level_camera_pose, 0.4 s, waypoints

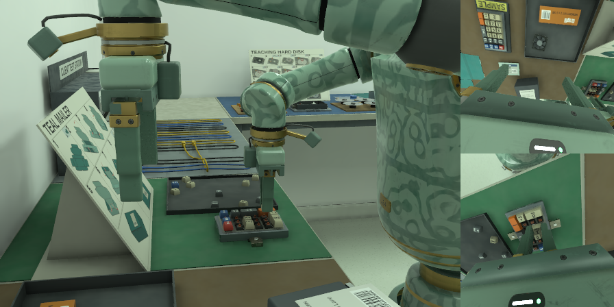R 70 342 859, -1 100 0, 6 0 -100, 18. L -96 152 478, 0 100 0, -3 0 100, 110. Base. Camera 408, 0 27 96, 100 0 0
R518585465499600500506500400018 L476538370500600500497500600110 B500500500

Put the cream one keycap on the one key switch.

R519588463499600500514500401013
